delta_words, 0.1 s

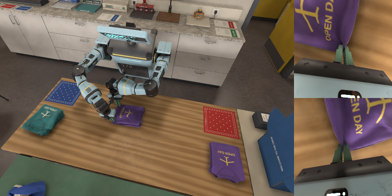R -223 1045 708, 24 97 9, 96 -22 -19, 6. L -195 1045 858, 19 96 -19, -96 23 19, 6. Base. Camera 1865, 3 74 67, 100 -4 0

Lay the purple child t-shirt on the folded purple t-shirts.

R right 3 up 10 near 1 tipaway 0 close 6 L right 3 up 11 near 1 tipaway 0 close 6
